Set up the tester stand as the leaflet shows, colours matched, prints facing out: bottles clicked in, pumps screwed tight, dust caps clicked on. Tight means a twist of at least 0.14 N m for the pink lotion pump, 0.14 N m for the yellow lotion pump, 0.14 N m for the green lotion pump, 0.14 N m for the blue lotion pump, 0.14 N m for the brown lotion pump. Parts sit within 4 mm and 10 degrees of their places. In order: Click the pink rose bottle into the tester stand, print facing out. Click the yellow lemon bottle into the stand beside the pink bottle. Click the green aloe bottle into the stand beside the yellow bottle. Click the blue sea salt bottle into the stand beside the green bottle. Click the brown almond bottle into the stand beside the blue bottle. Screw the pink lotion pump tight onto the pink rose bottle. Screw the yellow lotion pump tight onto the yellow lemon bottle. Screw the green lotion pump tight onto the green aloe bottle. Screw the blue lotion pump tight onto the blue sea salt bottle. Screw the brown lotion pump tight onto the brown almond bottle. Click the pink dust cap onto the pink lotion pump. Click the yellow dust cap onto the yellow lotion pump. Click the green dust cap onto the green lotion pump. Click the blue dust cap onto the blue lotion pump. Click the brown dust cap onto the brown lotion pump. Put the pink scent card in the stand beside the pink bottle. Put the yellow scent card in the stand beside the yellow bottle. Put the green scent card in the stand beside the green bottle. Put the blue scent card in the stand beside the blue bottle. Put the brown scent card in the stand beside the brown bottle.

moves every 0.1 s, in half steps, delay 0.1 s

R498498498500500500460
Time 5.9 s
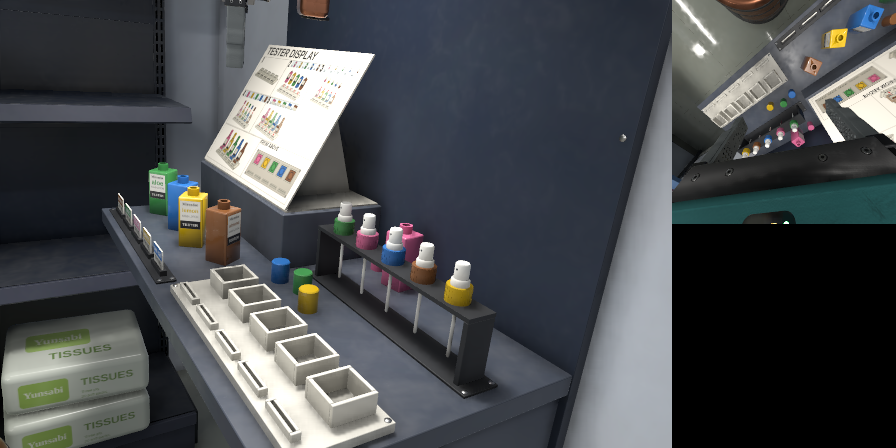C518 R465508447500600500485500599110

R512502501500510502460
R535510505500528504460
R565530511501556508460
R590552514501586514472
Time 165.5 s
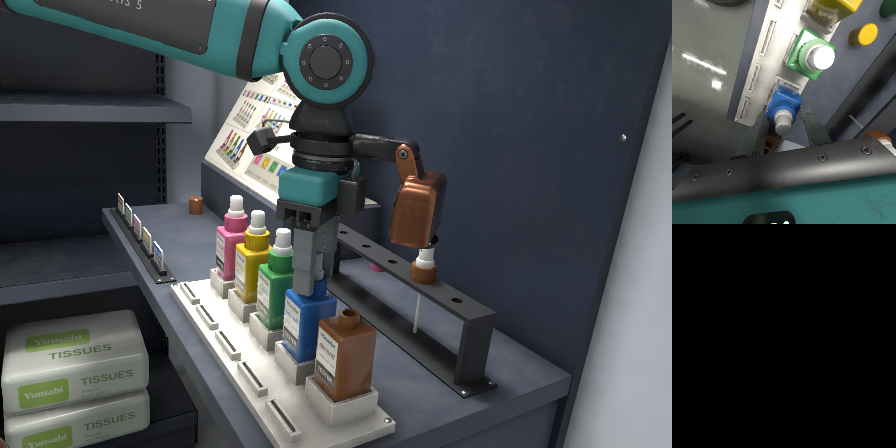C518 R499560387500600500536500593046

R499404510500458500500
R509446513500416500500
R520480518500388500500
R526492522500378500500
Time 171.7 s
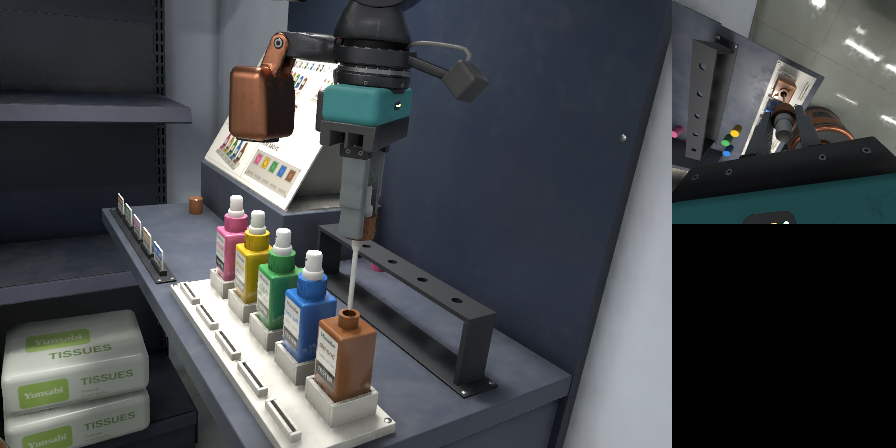C518 R508540371500600500464500407030

R498558502
R498562502
R498562502
R498554502
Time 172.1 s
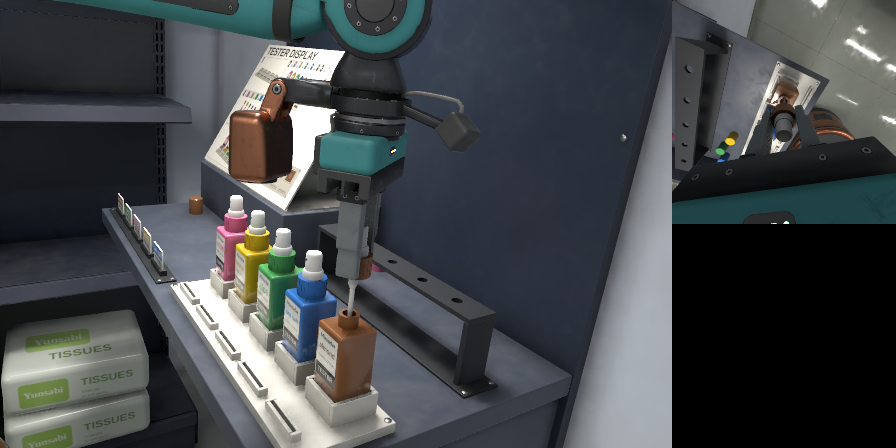C518 R508551371500600500464500407030

R498544502
R496534502
R496524500
R496516500
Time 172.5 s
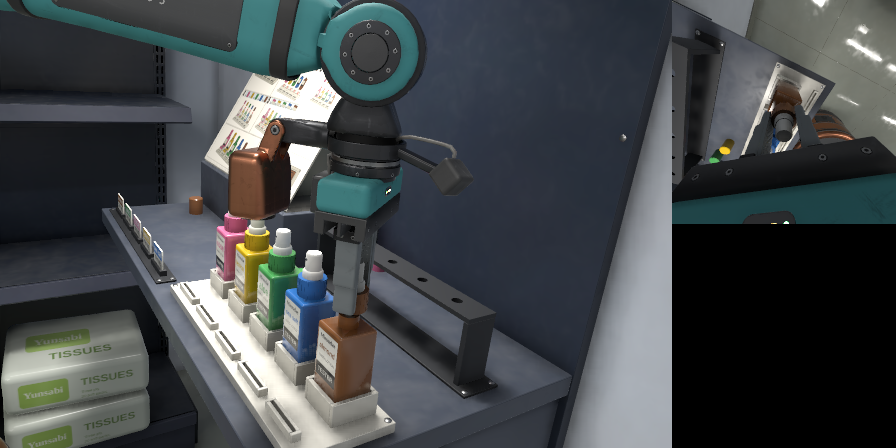C518 R508559371500600500464500407030

R498510500
R498508502
hold
hold
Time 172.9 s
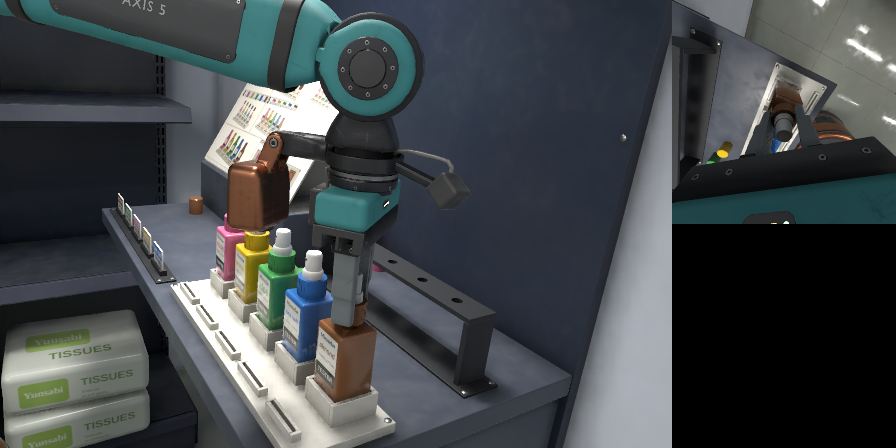C518 R508562371500600500464500407030

hold
R498500500500546500505
R498500500500592500500
R498500500500624500500
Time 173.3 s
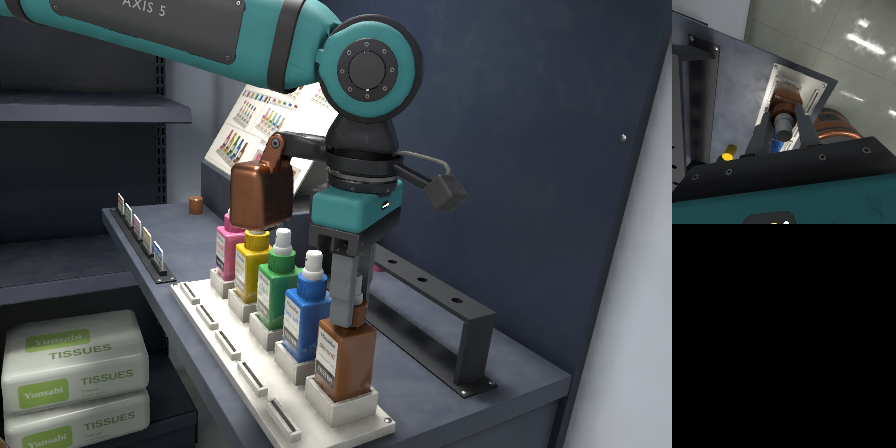C518 R508562371500600500450500413031

R498500500500632500500
R498500500500634500500
R498500500500634500500
R498500500500634500500
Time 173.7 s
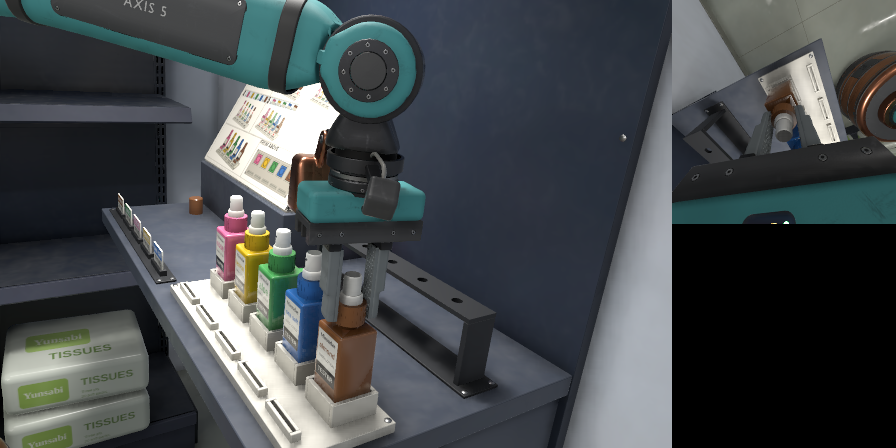C518 R508562371500600500401500487031

R498500500500634500500
R498500500500632500500
R498500500500632500500
R498500500500632500500
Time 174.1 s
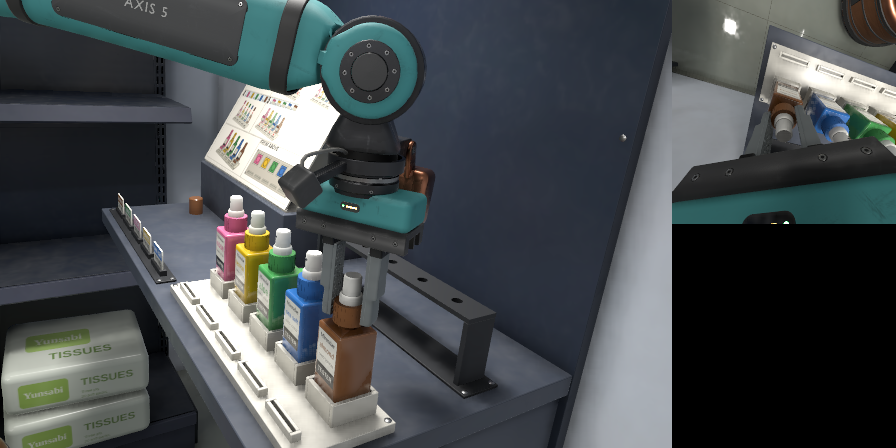C518 R508562371500600500417500556031

R496500502500634500500
R496500502500634500500
R496500502498634500500
R498500502498634500500
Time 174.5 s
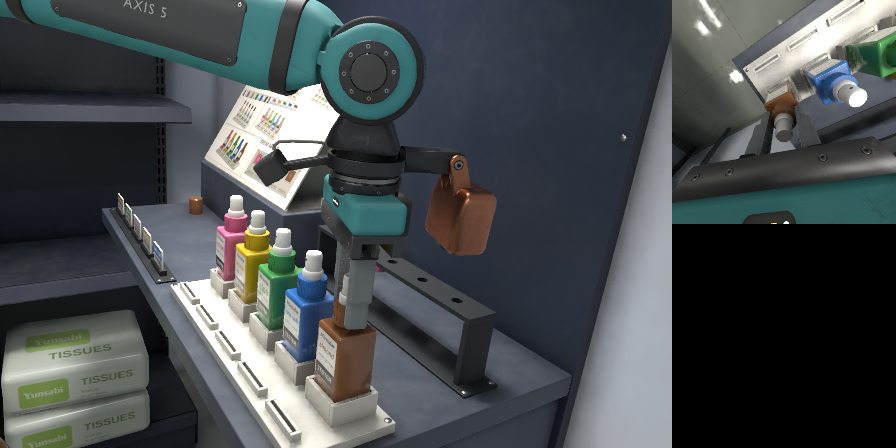C518 R508562371500600500495500600031

R498500502500634500500
R498500500500632500500
R498500500500632500500
R498500502500632500500
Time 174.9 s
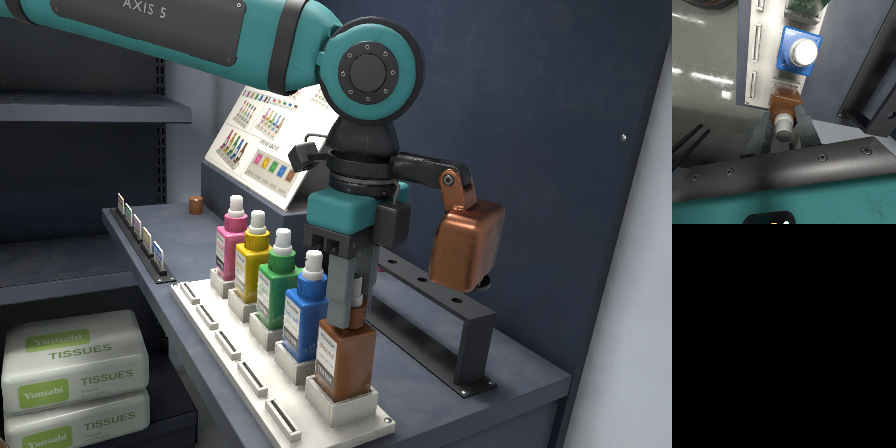C518 R508562371500600501563500578031

R498500502498634500500
R498500502498634500500
R498500502500634500500
R498500502500632500500
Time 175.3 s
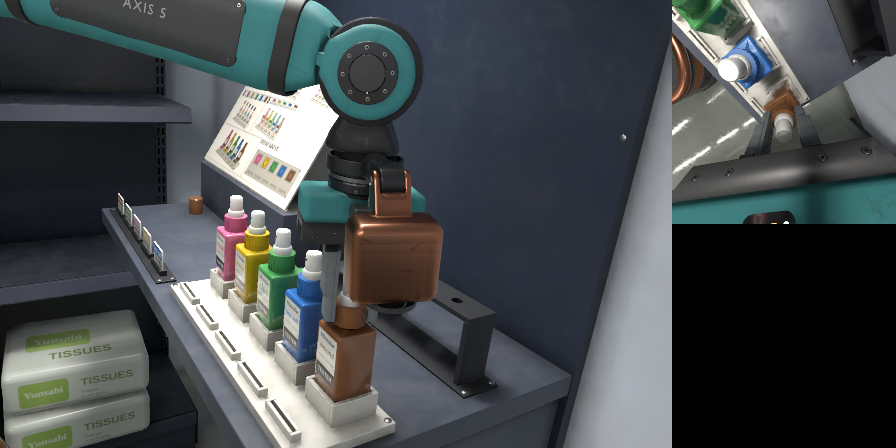C518 R508562371500600500600500506031

R498500502500632500500
R498500502500632500500
R498500502500634500500
R498500502500634500500
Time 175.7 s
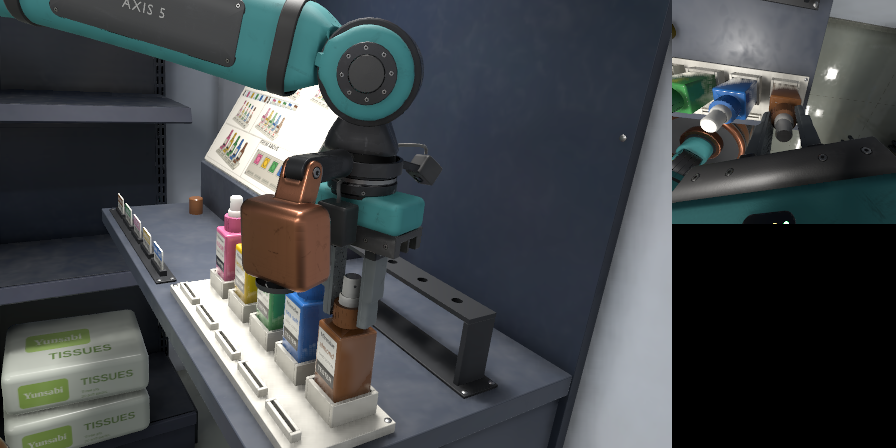C518 R508562371500600500572500431031

R498500500500628500500
R498500500500596500500
R498500500500558500510
R498500502500526500508
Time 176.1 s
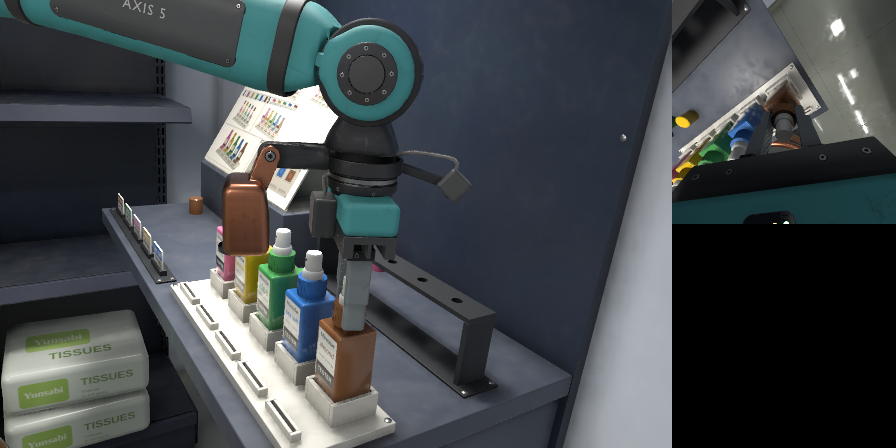C518 R508562371500600500510500400031

hold
hold
R498496500500492500500
R498494500500454500500
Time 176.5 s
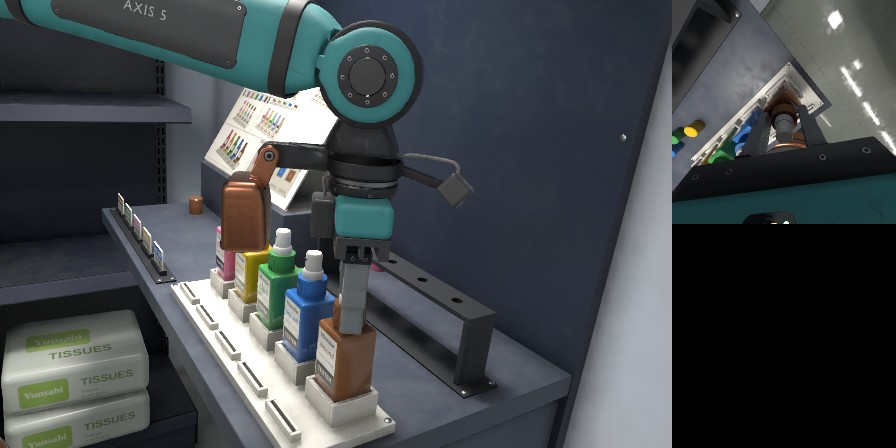C518 R508563371500600500504500400039

R498494500500412500500
R496494502500380500500
R498496502500370500500
R498496502500368500500
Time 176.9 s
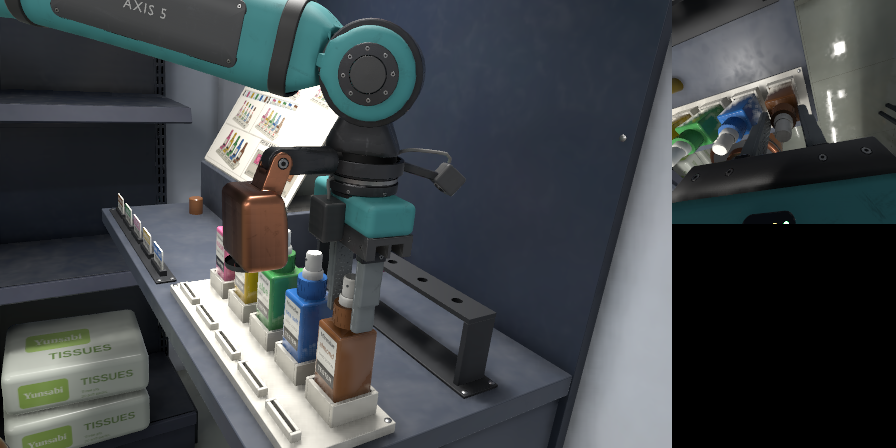C518 R508562371500600500563500422039

R498496502500368500500
R498496502500368498500
R498496502500368498500
R498498500500368498500
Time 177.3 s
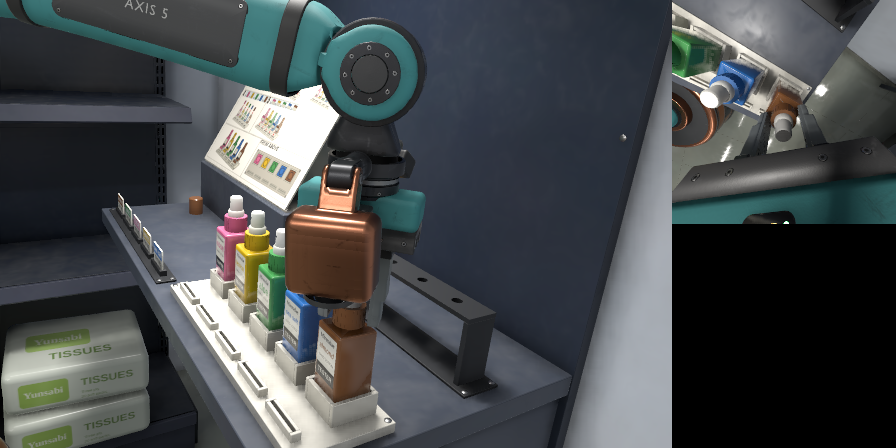C518 R508562371500600500599500483039

R496498500500368498500
R496498500500368498500
R496496502500368498500
R498496502500368500500
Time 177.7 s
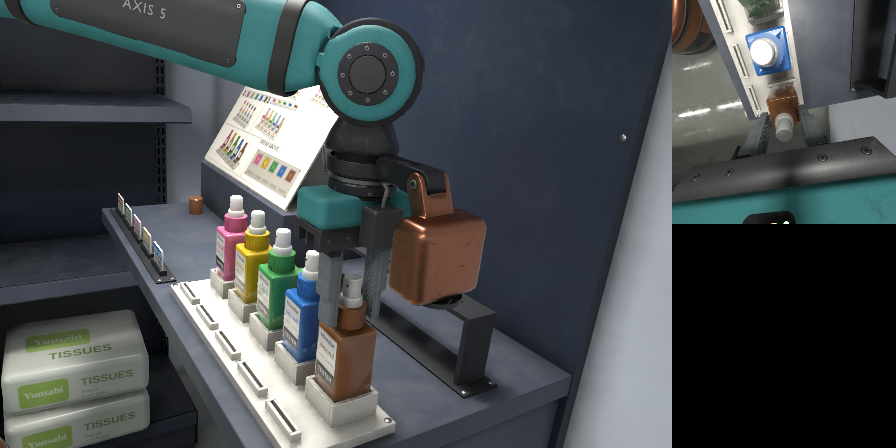C518 R508562371500600500579500561039

R498496502500368500500
R498498502500368500500
R498498502500368498500
R498496500500368498500
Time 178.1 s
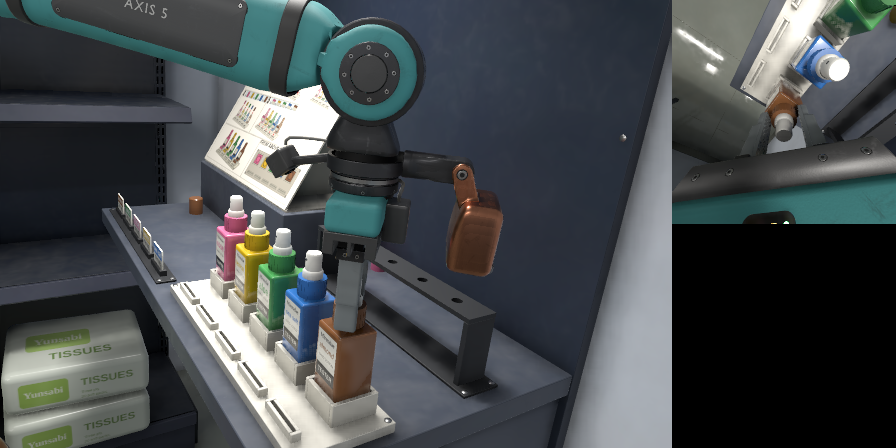C518 R508562371500600500508500600039

R498496500500368500500
R498496500500368500500
R498498502500368500500
R498498502500368500500
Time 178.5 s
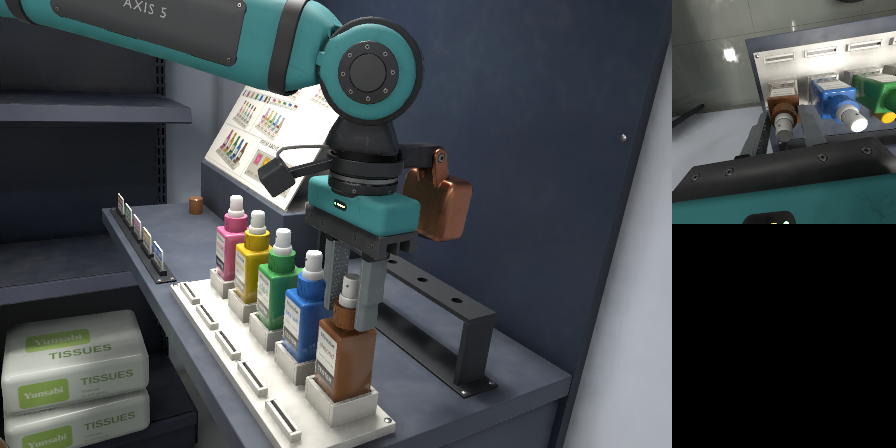C518 R508562371500600500432500574039

R498498502500368500500
R498498500500368500500
R498498500500368500500
R498496500500368502500
